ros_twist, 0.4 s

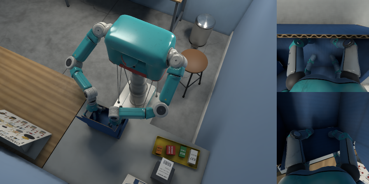R 499 -117 43, 38 14 -92, 72 -66 20, 73, tips 0 -40 123, 28 0 124, 0 47 123, -50 0 123. L 468 50 15, 1 -1 -100, -75 66 -2, 57, tips 0 34 122, 36 0 123, 0 -36 123, -37 0 123. Base. Camera 806 362 1435, -40 -18 -90, -45 89 2

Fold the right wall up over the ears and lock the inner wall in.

right_twist: {linear: {x: -0.002, y: -0.004, z: 0.009}, angular: {x: 0.11, y: -0.59, z: 0.03}}
right_gripper: {position: 0.000}
right_thumb: {thumb_x: 0.000, thumb_y: 0.087, thumb_z: -0.041}
right_index: {index_x: -0.098, index_y: -0.003, index_z: -0.066}
right_middle: {middle_x: 0.000, middle_y: -0.123, middle_z: -0.051}
right_ring: {ring_x: 0.126, ring_y: 0.000, ring_z: -0.047}
left_twist: {linear: {x: 0.000, y: 0.000, z: 0.000}, angular: {x: 0.00, y: 0.00, z: 0.00}}
left_gripper: {position: 0.059}
left_thumb: {thumb_x: 0.000, thumb_y: 0.004, thumb_z: 0.003}
left_index: {index_x: 0.000, index_y: 0.000, index_z: 0.000}
left_middle: {middle_x: 0.000, middle_y: 0.000, middle_z: 0.000}
left_ring: {ring_x: 0.000, ring_y: 0.000, ring_z: 0.000}
cmd_vel: {linear: {x: 0.000, y: 0.000}, angular: {z: 0.000}}
